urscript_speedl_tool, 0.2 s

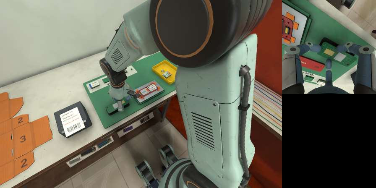R -96 556 352, 0 100 0, -84 0 -54, 45, tips 0 -31 133, 27 15 132, -26 15 132. Base. Camera 1384, 0 81 59, 100 0 0

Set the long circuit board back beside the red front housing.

speedl(in_tool([0.001, -0.117, -0.068, 0.00, 0.00, 0.00]), a=5)
rq_move(201)
set_thumb([0.000, 0.000, 0.000])
set_index([0.000, 0.000, 0.000])
set_middle([0.000, 0.000, 0.000])
set_base([0.000, 0.000, 0.00])
